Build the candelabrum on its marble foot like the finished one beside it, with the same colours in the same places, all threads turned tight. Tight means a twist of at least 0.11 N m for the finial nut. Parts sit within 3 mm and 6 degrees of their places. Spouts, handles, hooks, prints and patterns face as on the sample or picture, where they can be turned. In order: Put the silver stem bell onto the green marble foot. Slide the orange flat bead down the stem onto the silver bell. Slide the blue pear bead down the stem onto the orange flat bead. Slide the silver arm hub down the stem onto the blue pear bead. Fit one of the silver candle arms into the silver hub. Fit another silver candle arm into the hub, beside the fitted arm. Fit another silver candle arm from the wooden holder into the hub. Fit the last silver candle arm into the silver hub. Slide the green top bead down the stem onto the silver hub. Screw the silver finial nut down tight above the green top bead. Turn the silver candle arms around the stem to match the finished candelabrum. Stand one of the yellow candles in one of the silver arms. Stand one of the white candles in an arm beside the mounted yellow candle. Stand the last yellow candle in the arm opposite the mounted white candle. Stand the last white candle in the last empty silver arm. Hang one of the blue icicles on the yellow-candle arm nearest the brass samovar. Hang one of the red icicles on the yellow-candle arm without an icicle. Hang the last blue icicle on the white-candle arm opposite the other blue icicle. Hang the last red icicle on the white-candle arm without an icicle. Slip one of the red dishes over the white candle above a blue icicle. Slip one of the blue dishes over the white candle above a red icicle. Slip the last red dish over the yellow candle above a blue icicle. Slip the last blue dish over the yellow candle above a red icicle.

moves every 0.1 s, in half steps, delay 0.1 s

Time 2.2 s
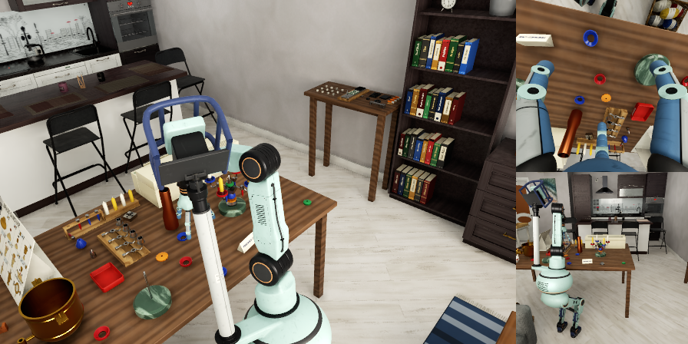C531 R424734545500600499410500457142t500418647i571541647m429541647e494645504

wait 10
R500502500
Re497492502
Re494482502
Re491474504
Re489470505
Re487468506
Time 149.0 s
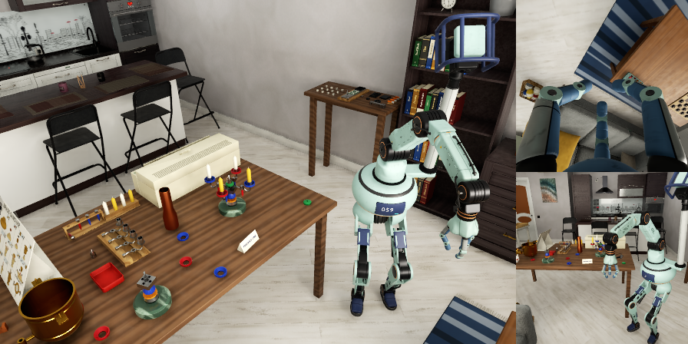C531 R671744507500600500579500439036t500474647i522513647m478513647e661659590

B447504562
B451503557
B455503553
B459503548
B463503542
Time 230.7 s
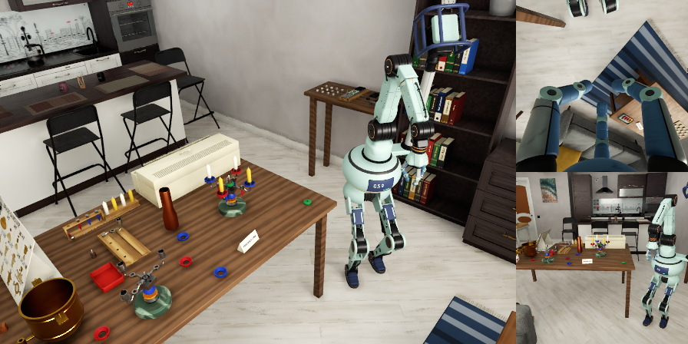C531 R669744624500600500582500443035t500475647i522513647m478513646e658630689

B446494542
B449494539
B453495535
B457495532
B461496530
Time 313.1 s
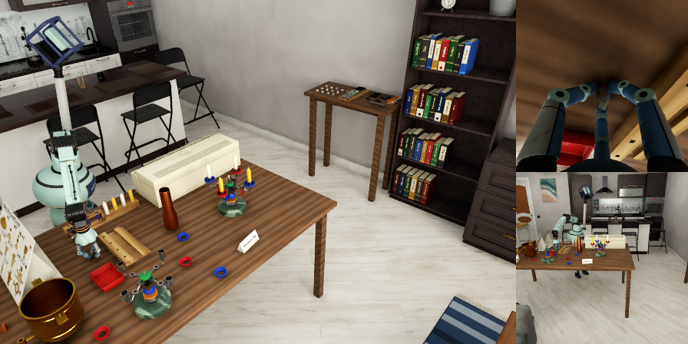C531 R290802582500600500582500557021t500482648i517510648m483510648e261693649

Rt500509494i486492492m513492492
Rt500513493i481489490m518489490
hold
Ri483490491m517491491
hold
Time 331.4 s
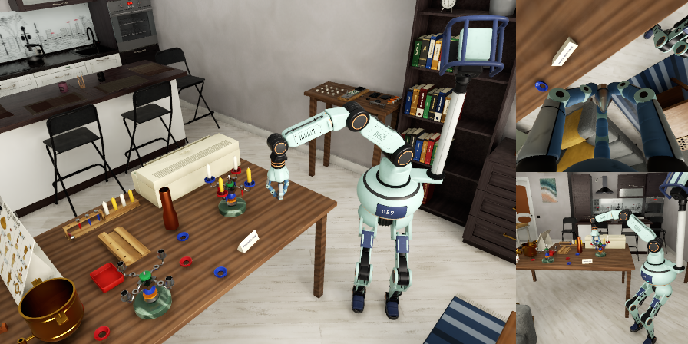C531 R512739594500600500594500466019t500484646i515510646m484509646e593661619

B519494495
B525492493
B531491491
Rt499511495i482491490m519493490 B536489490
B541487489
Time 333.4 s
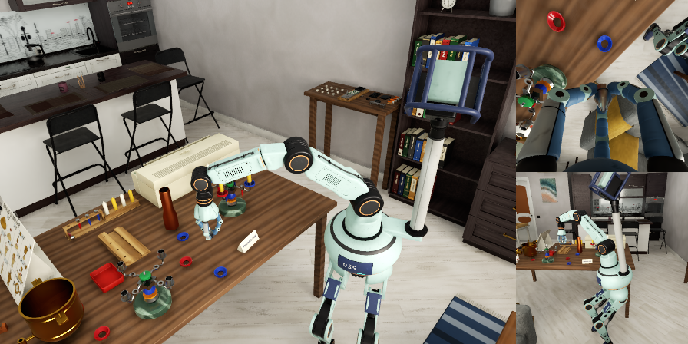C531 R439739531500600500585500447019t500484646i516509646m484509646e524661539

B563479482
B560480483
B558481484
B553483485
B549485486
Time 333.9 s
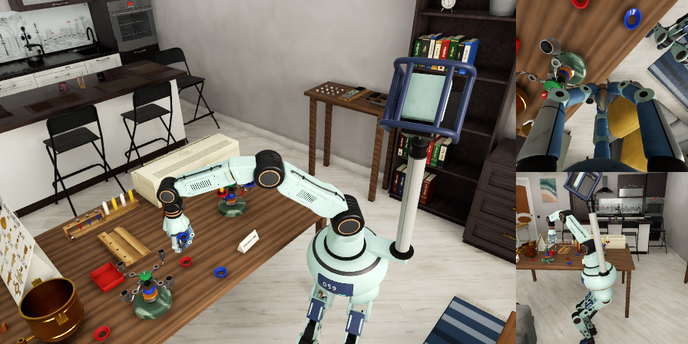C531 R413739516500600500581500441019t500484646i516509646m484509646e498661518

B545486487
B540488489
B535489490
B530491492
B524492493
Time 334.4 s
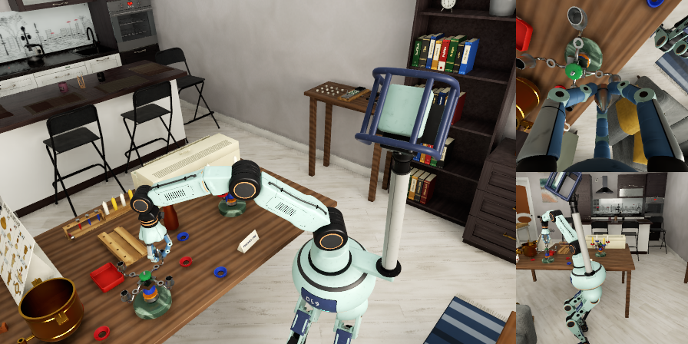C531 R395739506500600500578500438019t500484646i516509646m484509646e481661504

B518494495
B512496497
B506498498
hold
hold
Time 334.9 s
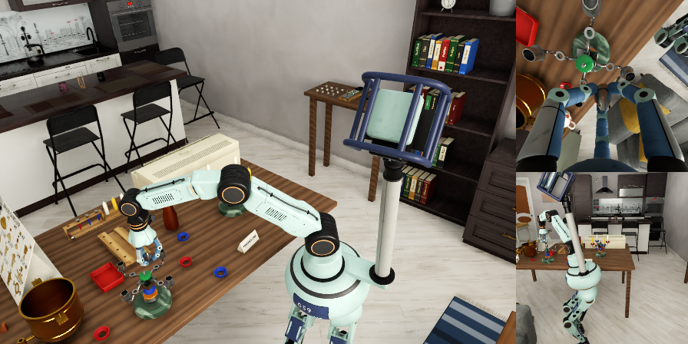C531 R388739502500600500577500436019t500484646i516509646m484509646e473661499

hold
hold
R497502499t499511495i481493490m518492491
R489508502500494500500
R477516505500488500500
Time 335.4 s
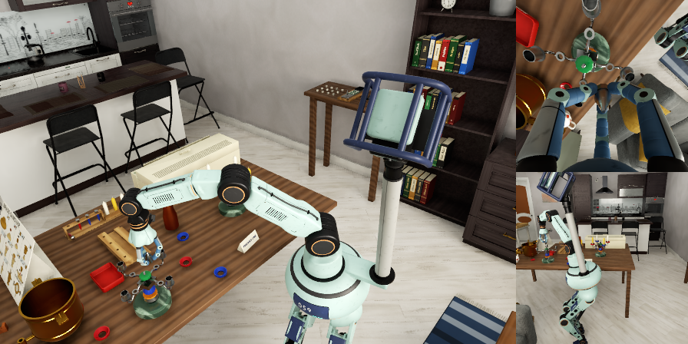C531 R389739503500600500577500436019t500484646i516509646m484509646e473661499

R464526507500484500500
R456532509500480500500
R463528509500482500500
R475518506500488500500
R489506502
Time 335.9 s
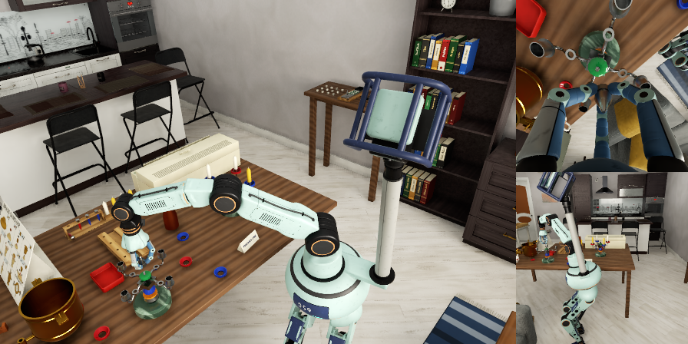C531 R380745504501600500586499448019t500484646i515510646m484509646e465672501

R497502499
hold
hold
R500514507
R498528516498500501500
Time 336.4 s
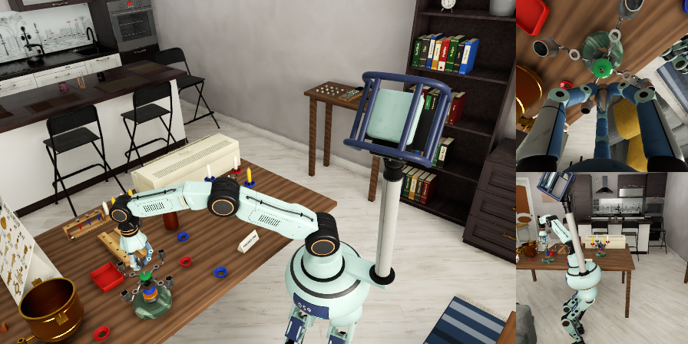C531 R378747505501600500587499450019t500484646i515510646m484509646e464674501

R496536517
R498538516
R499532510
R500524504
R500518500
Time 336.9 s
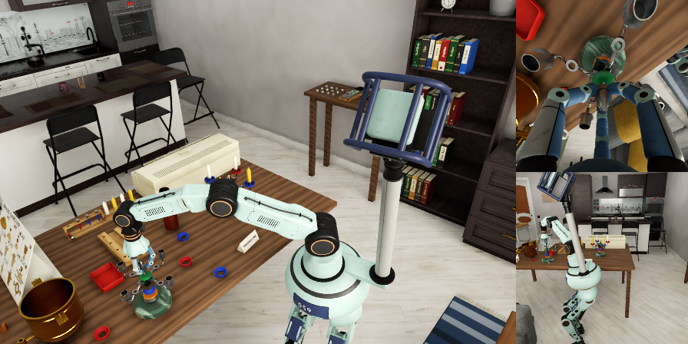C531 R378756508500600499587499450019t500484646i515510646m484509646e462676503

R500514500
R500512500
R500510500
R500506500t499510495i482491490m519492490
hold
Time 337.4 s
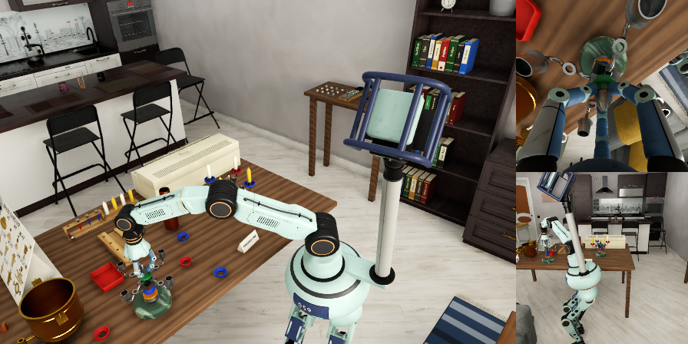C531 R378759508500600499587499450019t500484646i515510646m484509646e462677503

hold
R500502500499544498500
R502502499499588498500
R502502499500604500500
R502502499500606500500
R501502497499608498500
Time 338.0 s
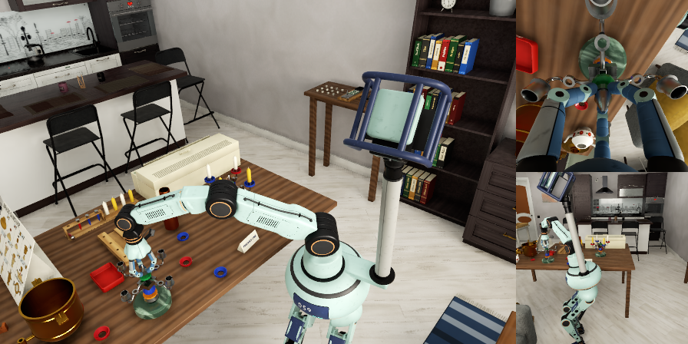C531 R378759508500600499551499414019t500484646i516509646m485510646e462677503

R501502497499608498500
R501502497500608500500t499511495i481494490m519491489
R500502496500608500500
R498502497499606498500t499511495m517491490
R498502497499606498500
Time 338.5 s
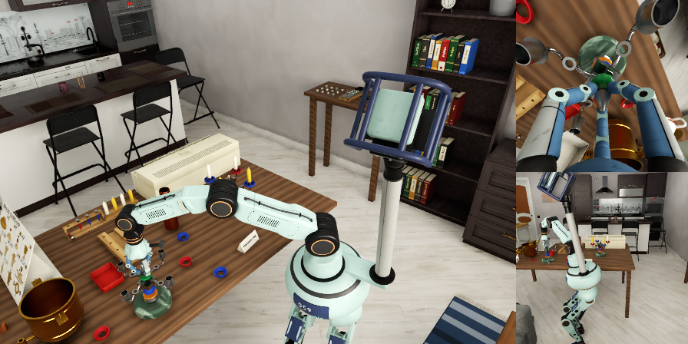C531 R378759508500600499446499416019t500483646i516508646m485509646e462677503

R497500495500608500500
R497500495500608500500
R495502496498606501500
R495500496498604501500
R496500498498606501500t499512495i482495492m518492491
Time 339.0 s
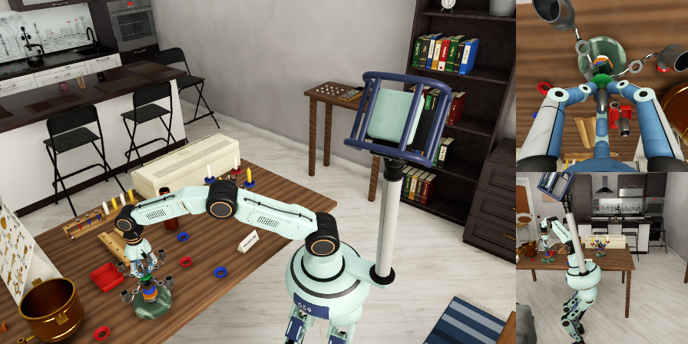C531 R378759508501600499401500490019t500483647i515508646m484508646e462677503

R494500499500608500500
R494500499500606500500
R494502499498606501500
R494500499498606501500
R496500500500608500500
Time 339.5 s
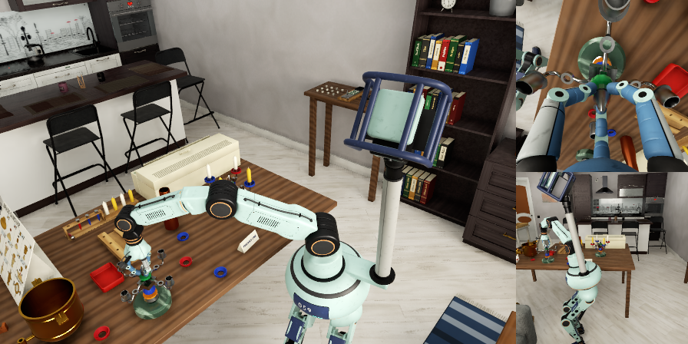C531 R378759507500600499437501578019t500483647i514508646m483508646e462677503

R496502500500606500500
R496500500500608500500
R497500502498606501500
R497500502498606501500
R497500502500606500500
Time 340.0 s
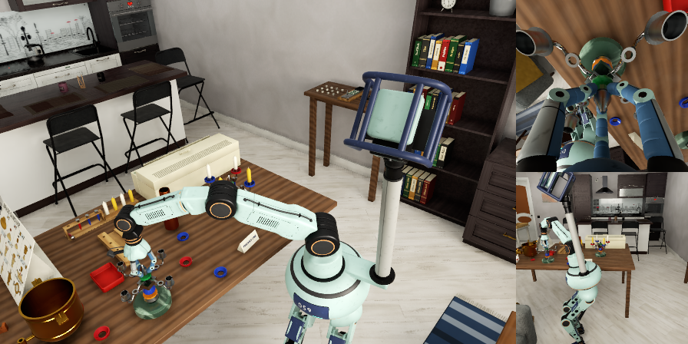C531 R378759508500600499532501595019t500484646i514509646m483509647e462677503

R497500502500606500500
R497500502500608500500
R499500503500600500500t499510495i483494491
R498500501500562500500t499510495m519490490
R498500501t499510495
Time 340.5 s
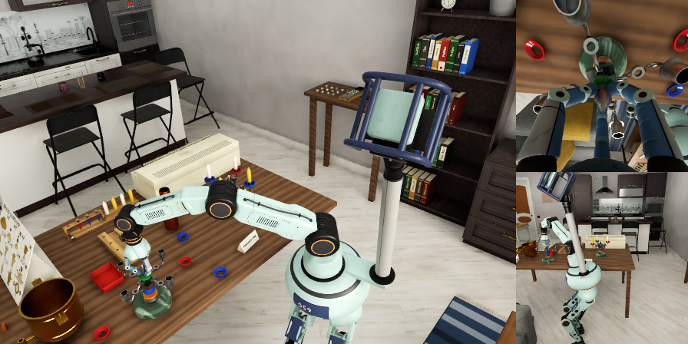C531 R378759508500600499596500527019t500484646i515509647m484510647e462678503

Rt499510495
R498500501500500500500t499510496
Rt499510495
R498502501500498500500t499507497i487495494m514492493
R498502501500490500500t500503499i495498498m505497498
R500500500503476501500t500499500i501500500m499500500
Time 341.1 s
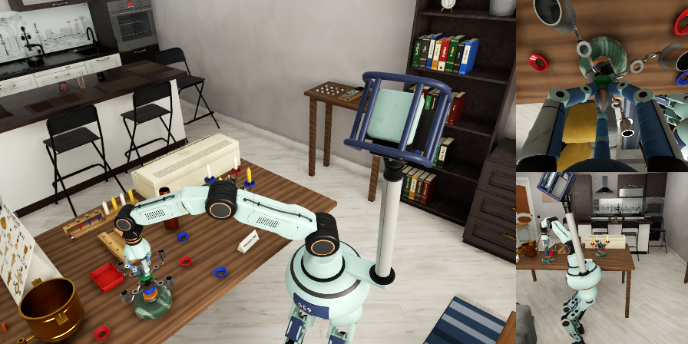C531 R377759508501600499598500518019t500484646i515509647m483510647e461678503

R500502500503442501500t500497500i503501500m498502500
R500502500502410499500t500495500i505502500m497503500
R500500500502396499500t500494500i505502500m497503500
R500500500500392500500i503501500m498502499
R500500500500390500500t500498500m500500499
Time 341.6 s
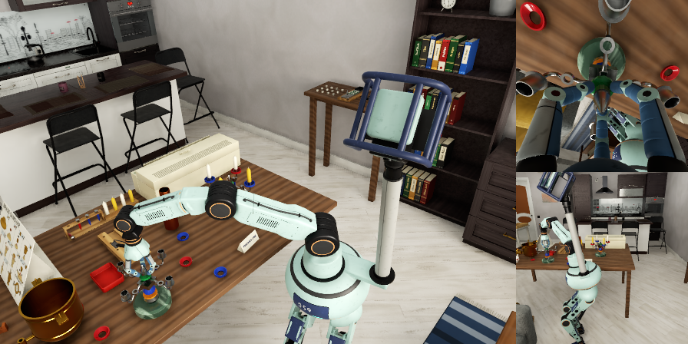C531 R377760508500600500555500583031t500477647i520512647m479513647e462678503

R500500500500392500500
R500500500499392498500m501499500
R500500500501394497500
R500500500500392500500
R500500500500392500500
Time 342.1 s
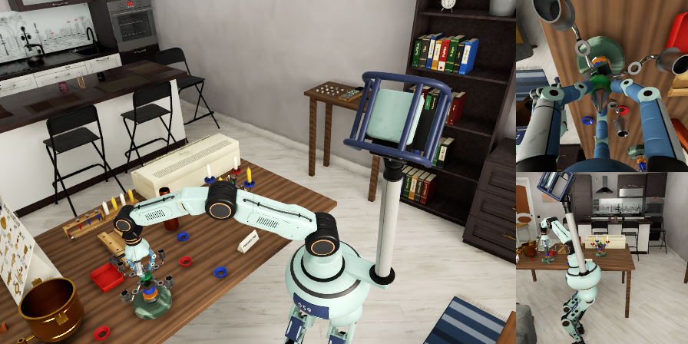C531 R377760508501600500468500595031t500477647i520512647m479512646e461678503

R500500500500392500500
R499500498500392500500
R500500500502392499500
R502500499502392499500
R502500499499392498500
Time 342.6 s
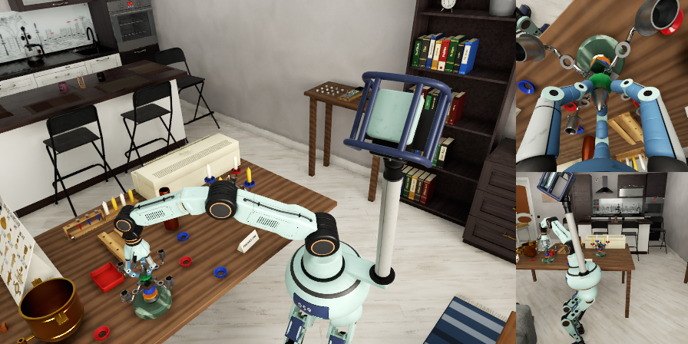C531 R377760508500600500403500523031t500477647i520512647m480512646e462678503

R500500500499392498500
R500500500500392500500
R500500500502394499500
R500500500502394499500
R499500498500390500500
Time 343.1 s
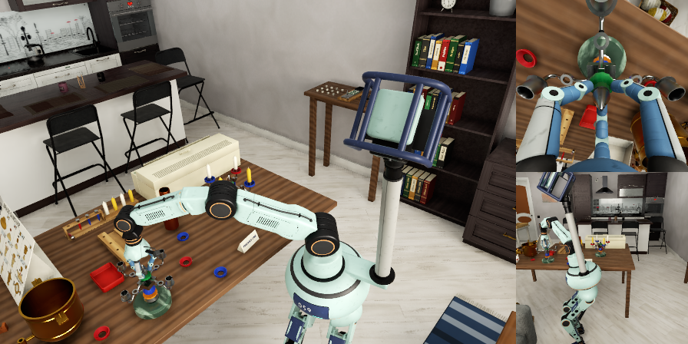C531 R378759508501600500428501430031t500477647i520512647m480512646e462678503

R499500498500392500500
R500500500500392500500
R500500500502394499500
R500500500502392499500
R502500499500392500500
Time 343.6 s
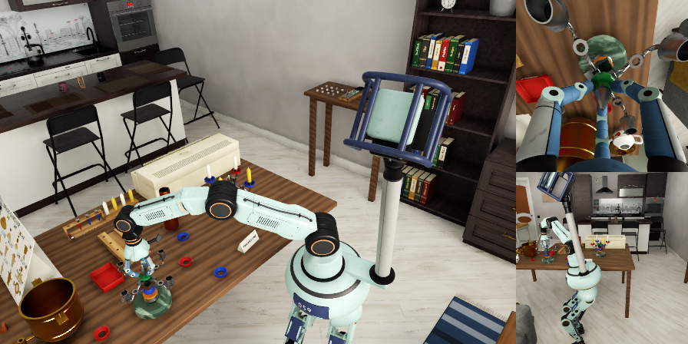C531 R377759508500600500521500402031t500477647i520512647m480512646e462678503

R502500499499392498500t500505500i495497500m504498500
R500500500502390499500
R500500500500398500500t500505500i495497500m504498500
R500500500500446500500t500505500i500499499m504498500
R498500501500504500500t500501500m504498500
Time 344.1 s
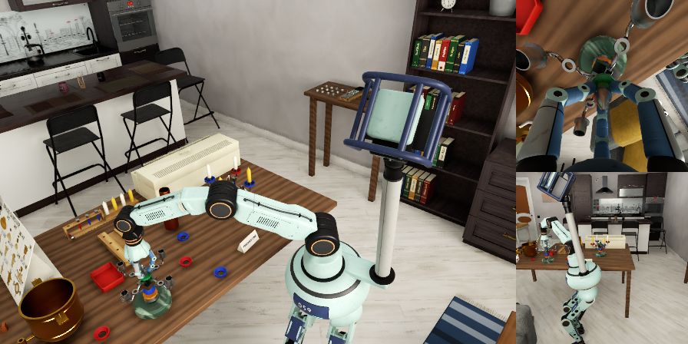C531 R378759508501600500592499460023t500481647i518511648m483510646e462677503

R499500498500556500500m504497500
R500500500500592500500t500505498i493496497m503497498
R500500500500606500500t500510496i485493494m508495495
R500500500500608500500t500515493i480490491m514492492
R500500500501608502500t500515493i481490491m514492492
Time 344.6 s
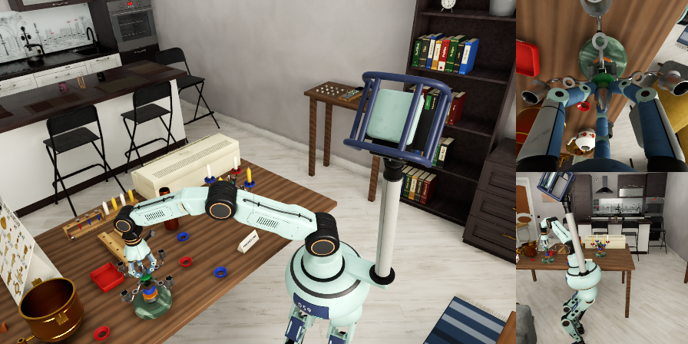C531 R378760508501600500537500407019t500483647i517510647m486507646e461678503

R501500497501608502500
R501500497498608501500m515494492
R499500498498608501500i483490491
R498500497500608500500
R500500496500608500500
